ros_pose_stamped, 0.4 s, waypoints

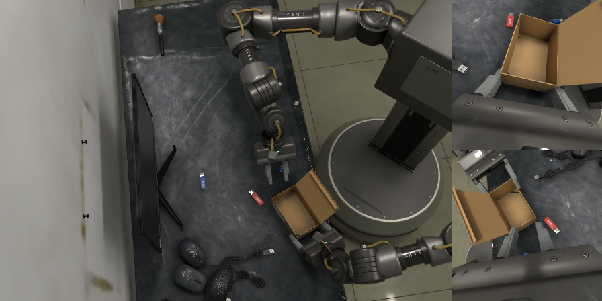R 512 -254 112, 38 44 -81, 74 -68 -2, 36. L 568 -103 19, -29 -71 -64, -93 37 0, 86. Camera 959 -65 1445, -30 -25 -92, -60 80 -3
right_pose: {position: {x: 0.5115, y: -0.2538, z: 0.1123}, orientation: {x: -0.873, y: -0.379, z: -0.275, w: 0.133}}
right_gripper: {position: 0.0365}
left_pose: {position: {x: 0.5684, y: -0.1026, z: 0.0189}, orientation: {x: 0.507, y: -0.751, z: 0.236, w: 0.351}}
left_gripper: {position: 0.0860}

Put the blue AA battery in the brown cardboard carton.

right_pose: {position: {x: 0.4701, y: -0.2669, z: 0.0952}, orientation: {x: -0.933, y: -0.238, z: -0.257, w: 0.079}}
right_gripper: {position: 0.0505}
left_pose: {position: {x: 0.5687, y: -0.1027, z: 0.0188}, orientation: {x: 0.507, y: -0.751, z: 0.236, w: 0.350}}
left_gripper: {position: 0.0820}
